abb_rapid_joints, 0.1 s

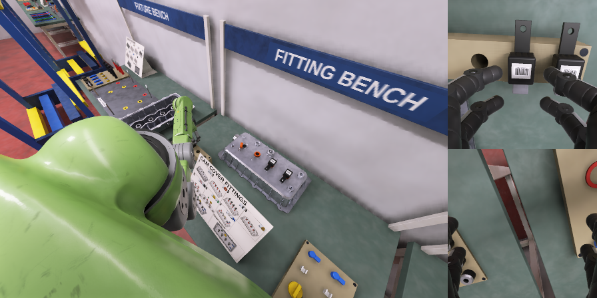R joints 77 -51 90 72 123 143 -19, 147 -493 168, 0 0 -100, 42 91 0, 126, tips 18 -74 147, 18 74 147, -18 74 147, -18 -74 147. L joints 46 15 54 26 39 -117 -103, 444 573 109, 0 0 -100, 11 99 0, 41, tips 18 29 147, 18 -28 146, -18 -28 147, -18 28 146. Torso joints 846. Base. Head 38 53. Camera 91 46 810, 47 37 -80, 61 -79 0
T_ROB_R: MoveAbsJ [77.5,-50.7,90.0,71.5,123.4,143.5,-19.0], vmax, fine, tool0;
T_ROB_R: g_MoveTo 126.1;
T_ROB_R: Set_thumb [18.4,-73.8,146.7];
T_ROB_R: Set_index [18.4,73.7,146.7];
T_ROB_R: Set_middle [-18.4,73.7,146.7];
T_ROB_R: Set_ring [-18.4,-73.7,146.7];
T_ROB_L: MoveAbsJ [46.0,15.2,54.1,25.8,39.0,-116.8,-103.1], vmax, fine, tool0;
T_ROB_L: g_MoveTo 40.9;
T_ROB_L: Set_thumb [18.3,28.6,146.5];
T_ROB_L: Set_index [18.4,-28.3,146.4];
T_ROB_L: Set_middle [-18.4,-28.3,146.7];
T_ROB_L: Set_ring [-18.4,28.0,146.2];
Set_torso [845.6];
Set_base [0.0,0.0,0.0];
Set_head [37.9,53.0];

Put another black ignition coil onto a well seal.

T_ROB_R: Set_index [18.4,73.6,146.7];
T_ROB_R: Set_middle [-18.4,73.6,146.7];
T_ROB_L: MoveAbsJ [45.9,15.4,53.5,25.9,38.7,-116.2,-103.4], vmax, fine, tool0;
T_ROB_L: Set_thumb [18.3,28.8,146.6];
T_ROB_L: Set_index [18.4,-27.9,146.4];
T_ROB_L: Set_middle [-18.4,-27.7,146.2];
T_ROB_L: Set_ring [-18.4,28.3,146.2];
Set_head [37.8,53.0];
